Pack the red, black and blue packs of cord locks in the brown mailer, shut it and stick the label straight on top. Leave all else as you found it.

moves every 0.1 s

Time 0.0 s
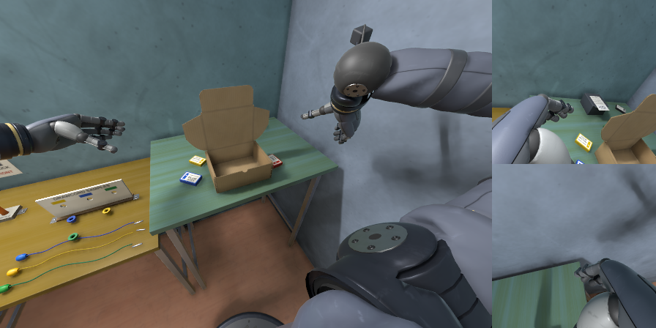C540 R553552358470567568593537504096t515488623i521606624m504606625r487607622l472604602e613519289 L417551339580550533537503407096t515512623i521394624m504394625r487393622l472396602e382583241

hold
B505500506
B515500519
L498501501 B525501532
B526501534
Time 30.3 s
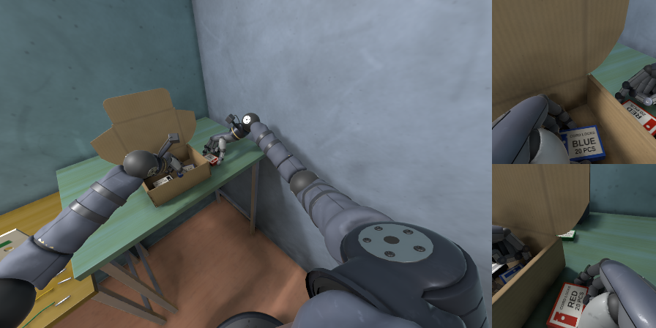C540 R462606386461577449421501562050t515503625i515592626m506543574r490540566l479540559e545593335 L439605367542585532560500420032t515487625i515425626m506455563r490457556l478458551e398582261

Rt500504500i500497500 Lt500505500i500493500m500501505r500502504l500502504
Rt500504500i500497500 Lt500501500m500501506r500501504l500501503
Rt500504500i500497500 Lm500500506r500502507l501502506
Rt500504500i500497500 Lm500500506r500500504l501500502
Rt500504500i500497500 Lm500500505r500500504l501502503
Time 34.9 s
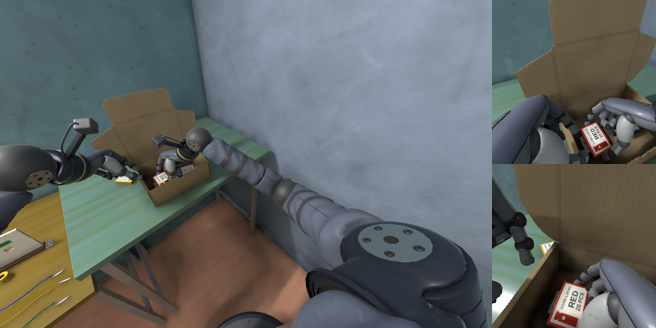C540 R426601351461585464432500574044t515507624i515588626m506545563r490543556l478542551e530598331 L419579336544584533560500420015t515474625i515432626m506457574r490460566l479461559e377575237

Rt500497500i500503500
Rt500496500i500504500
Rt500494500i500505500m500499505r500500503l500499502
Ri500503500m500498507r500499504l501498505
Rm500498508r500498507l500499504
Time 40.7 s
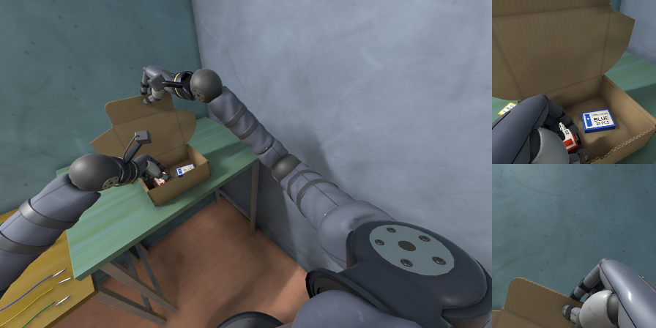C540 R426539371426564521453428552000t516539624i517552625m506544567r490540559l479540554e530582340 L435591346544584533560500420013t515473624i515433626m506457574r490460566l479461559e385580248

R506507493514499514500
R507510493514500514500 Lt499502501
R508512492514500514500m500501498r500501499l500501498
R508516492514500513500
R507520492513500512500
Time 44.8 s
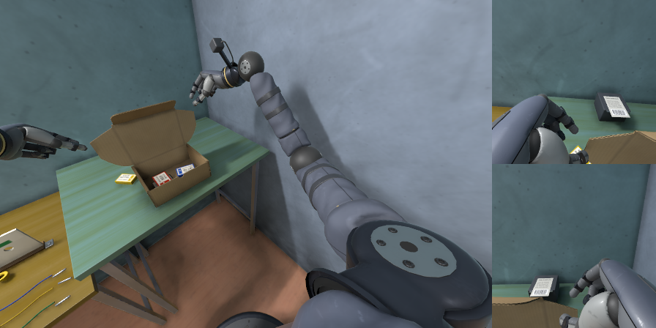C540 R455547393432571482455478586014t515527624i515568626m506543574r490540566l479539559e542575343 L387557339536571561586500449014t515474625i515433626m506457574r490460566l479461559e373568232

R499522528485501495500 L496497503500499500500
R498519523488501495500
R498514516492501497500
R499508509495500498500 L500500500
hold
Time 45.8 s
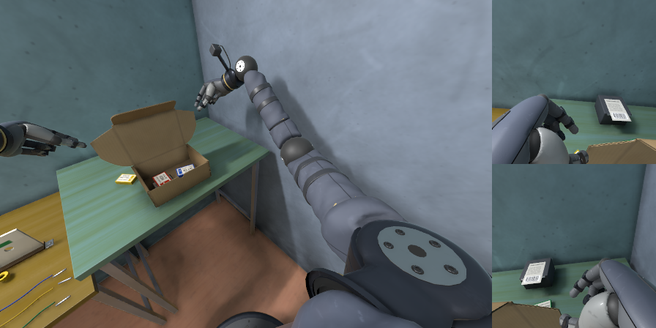C540 R453557403437571468454499589014t515527624i515568626m506543574r490540566l479539559e535569344 L387557341535571561586501450014t515474625i515433626m506457574r490460566l479461559e373568233

R490507491 L510507509
R488510489500501501500 L512510511
R487510488 L512510512
R489508489 L510508510
R492504493 L507505507
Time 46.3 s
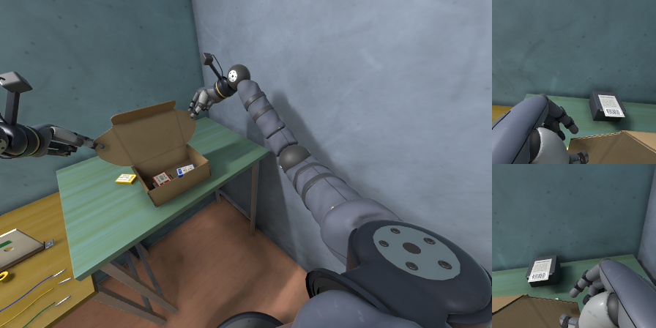C540 R447561398436570469455499589014t515527624i515568626m506543574r490540566l479539559e534574343 L393561346535571561586500449014t515474625i515433626m506457574r490460566l479461559e376570238

R496503496 L505503504
hold
hold
Rt500504500i500495500 Lt500495500i500506500
Rt500505500 Lt500494500i500507500
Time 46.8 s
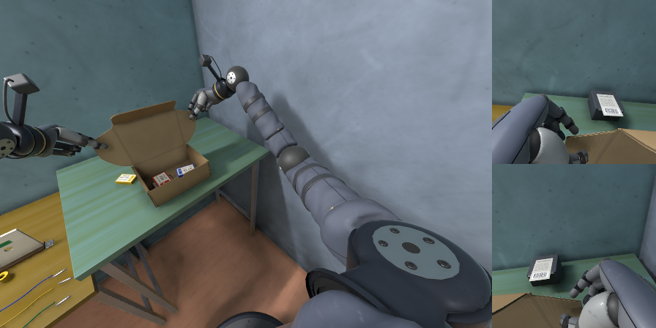C540 R447562397436570469455499589011t515528624i515566626m506543574r490540566l479539559e534575342 L394562347535571561586500450011t515472625i515435626m506457574r490460566l479461559e376570239

Ri500494500 Lt500494500i500507500
Rt499504500i500494500 Lt500494500i501507500
Rt499504500i500494500 Lt500495500i501507500
Rt500504500i501494500 Lt500495500i501507500
Rt500505500i501494500 Lt500494500i501507499
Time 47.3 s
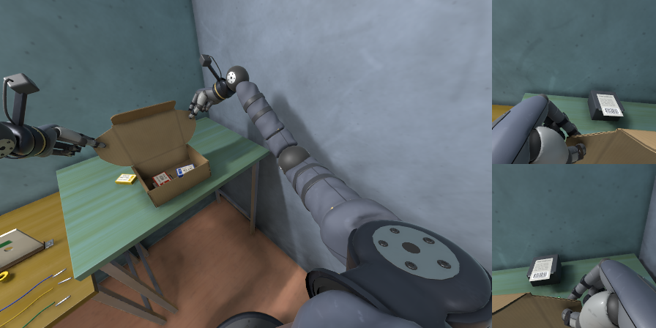C540 R447562397436570469455499589001t515535624i516557626m506544574r490540566l479539559e534575342 L394562347535571561586500450000t515464625i516445626m506457574r490460566l479461559e376570239

Rt500505500i501494500 Lt500494500
Rt500505500i500494499 Lt500494499i500503499
Rt500505500 Lt501493497i501508497
Rt500501499 Lt502484493i503519492m500500497r500500498l500499498
Rt501511496i502487496m500500499r500500498l500500499 Lt503475488i505528486r500500497l501500497
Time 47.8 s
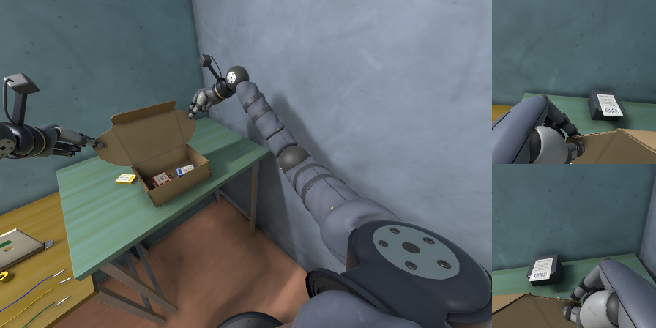C540 R447562397436570469455499589000t515538625i516553626m506544574r490540566l479539559e534575342 L394562347535571561586500450000t515460624i518448626m506456573r490460565l478461558e376570239

Rt502521491i504477490m500500497r500500497l501500497 Lt503473487i505529485m500500497l501499497
R500500499t504528487i506471485 Lm500500497r500500497l501499497
Rm500500497r500500497 Lt504474487m500500497r500500497
R501500498500502500500t504529487m500500497r500500497l501501497 L501499499501497501500m500500497l500500498
R502500497500505500500m500500497 L502500498501494501500m500500497r500500497l500500498
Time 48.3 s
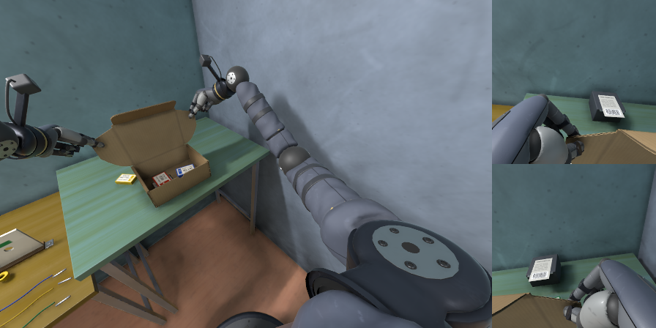C540 R447562397435570470457499590000t514540624i517551625m506544570r491540562l479539555e535576342 L394562347533570563588501452000t514460624i517449625m506456568r490460561l479460554e377571239

R503500495500510500500m500500497r500500497 L505500496500491500500
R505501493501514500500m500500497r500500497l500500498 L507501495500487500500m500500497r500499497l500499498
R505501491501516501500 L508501494500485500500
R505502490500517501500t505527487m500500497r499501497l500500498 L510501494500484500500t505474488m500500497r500499498l500499498
R505502489500517501500 L512501495501483500500
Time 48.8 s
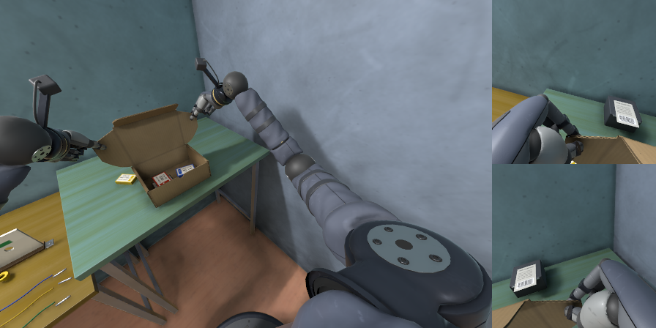C540 R449562393429570490484498599000t513540624i517551625m506544565r490540558l479540552e540581341 L397562344516570569597501476000t513459623i517449625m506456564r490459557l478459551e379570243

R504502486500517500500e507507498 L514501495501483500500e507488516
R503502482500516500500m500501498r500501499l500501499 L518502496501484500500t507474488m500499499r500499499l500499500e507483516
R501502478500514501500 L523502497501486501500e510481519
R498502475501510502500 L527502500501489501500e512483520
R494502472501506502500t507524489i506470485r500502499l500501500 L529502503501493501500t507476489r499499499e513482520
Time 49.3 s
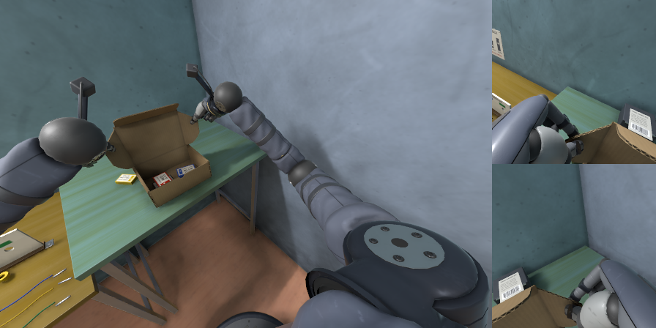C540 R452563385427568510510496599000t515541623i516553626m506545563r490541557l479541551e542586339 L406563342496568573600503503000t515459624i517448626m506455563r490458556l478458551e383563252

R490503474500503501500 L527502506500496501500e513483518
R488503477500501500500 L523503509e511484515
R489503483500500500500 L517502509500500500500e509487511
R490502488500499500500t500528487 L512502508e506491507
R491502492 L509502507e502493503
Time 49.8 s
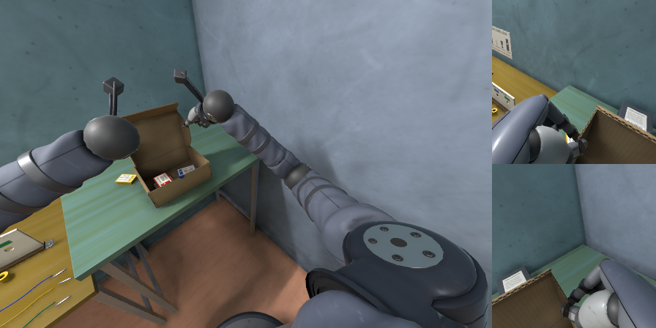C540 R449563377427567515516495599000t521540624i516554626m506545563r490543556l478542551e539587338 L413563345491568573600505508000t521460624i516446626m506455563r489457556l478458551e388555258

Rt497526487i506469484 Lt497474488e501499501
hold
hold
R496505494500496502500t495523490i506470486 L508504502502504500500t496477490i506529486
R499508491503496504500t494518493i505474489 L510507499504504502500t494482493i504525489r500499500e497498498
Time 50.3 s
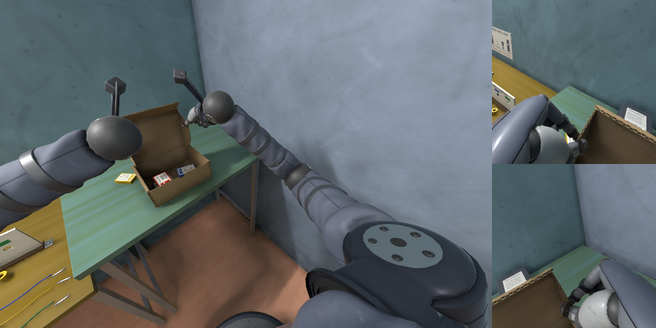C540 R449563376426565517516493598000t520540624i516554626m506545563r490543556l478542551e539588338 L414563344489566574599506509000t520460624i516446626m506455563r489457556l478458551e388553259

R504513487506496506500t492515494i504478491 L514512495506504504500t493485494i504522491e496495496
R507517485507496509500t492514495i504480492 L516516491507504505500t493487495i504520492e496496496
R508521484508497510500t492513495i503482493 L516520490508504507500t493488496i503518493e497497497
R508524485509497510500t492512495i503483493 L515523490508503507500t494489496i503517494e500496500
R508526486510497509500t493511496i503483494 L513526490508503507500t494489496e502498502
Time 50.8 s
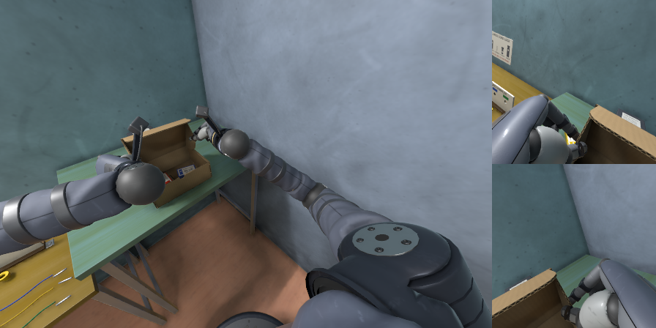C540 R455571370417549526518479596000t517538625i516555626m506545563r490543556l478542551e553601330 L420571338482552583598518509000t517463625i516445626m506455563r490457556l478458551e387551258

R507527489510497509500i503484495 L511527491507503507500t496491497i502512496e504497504
R506527491509497509500t495511496 L509527493507502507500t500497499i501504499e507492507
R505526493508497508500i503485495 L507526494506502506500t502500500i500499500e511486510
R502521495507498506500 L505521497505502505500t502501500i500498500e510486509
R500514496505498504500i501488496 L502513497503501503500t501502500i500498500e510488508
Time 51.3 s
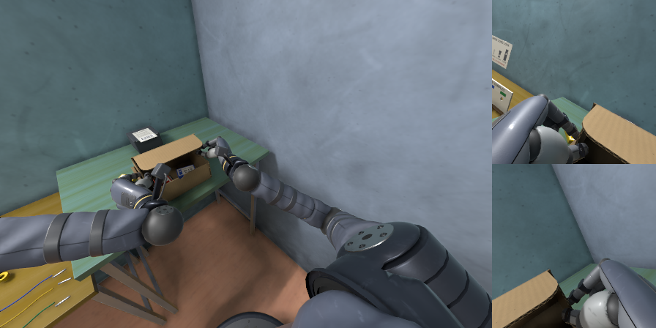C540 R459581366411531532521466592000t515535625i518553626m506545563r490543556l478542551e566613315 L424582334478539590595529511001t518465625i516442627m506455563r490457556l478458551e391546261

R498509497 L503508495t500504499i500497499e507491505
L506502492t498509499i499490498m500500502r500502503l501502503e506489504
Rt497513496 L510499487499501500500t498506499i499491497m500501507r500501503l500501503e510479505
L512495483498502500500t498500500i500496498m500500506r500502506l501502505e518464506
R500503500 L506489481495503501500t498505500i499494500m500500503r500501504l500501502e511455496
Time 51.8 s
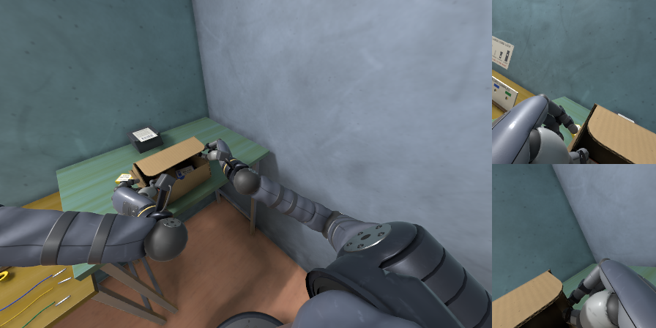C540 R459582366410530531520466592000t514536625i516553626m506545563r490543556l478542551e567615313 L428581327480540590595530508012t516471624i515432624m506456569r490459561l478460555e397536264

L498482483491505502500t499511500i500491501m500501504l500500502e500455483
L491475486488508502500r500500502l500500502e485462468
L489469490486510502500m500500505r500500502e476467457
L492464496485510501500r500500502
L499462502485511501500r500500502l501500502
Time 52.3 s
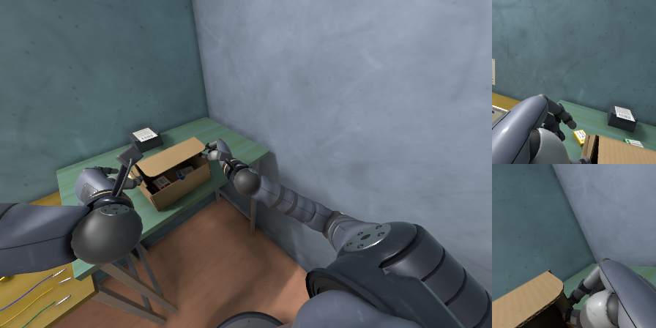C540 R459582366410530531520466592000t514536625i516553626m506545563r490543556l478542551e567615313 L425566322492560580594532485027t515482624i515424625m506456574r490459564l478460558e391515247

L510463511485512501500r500500502
L518466520485511501500
L525473530486511501500r500501501l500501501
L530482537487512501500
L530492540487513501500
